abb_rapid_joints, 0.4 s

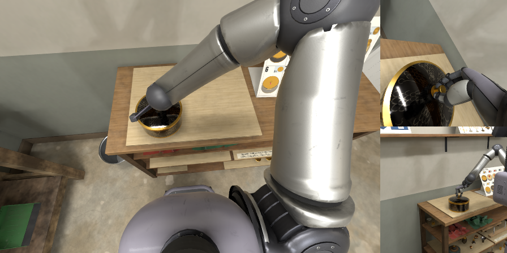R joints 135 4 46 118 65 40 -71, 441 84 120, 4 -1 -100, 95 31 4, 5, tips 13 28 104, 21 46 105, 5 45 105, -8 36 47. Torso joints 791. Base. Head -5 64. Camera 113 -6 592, 44 -4 -90, -9 -100 0
MoveAbsJ [134.7,4.2,45.9,118.4,65.0,39.8,-71.3], vmax, fine, tool0;
g_MoveTo 5.2;
Set_thumb [12.8,28.0,104.3];
Set_index [20.9,46.5,105.2];
Set_middle [4.8,45.2,104.8];
Set_ring [-8.4,35.8,47.2];
Set_torso [790.8];
Set_base [0.0,0.0,0.0];
Set_head [-5.0,63.9];

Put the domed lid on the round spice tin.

MoveAbsJ [135.1,4.4,46.0,118.6,65.6,39.7,-71.7], vmax, fine, tool0;
g_MoveTo 5.6;
Set_thumb [12.8,27.2,104.3];
Set_index [20.8,47.8,105.4];
Set_middle [4.8,46.5,105.0];
Set_ring [-8.4,35.9,47.2];
Set_head [-5.0,63.8];
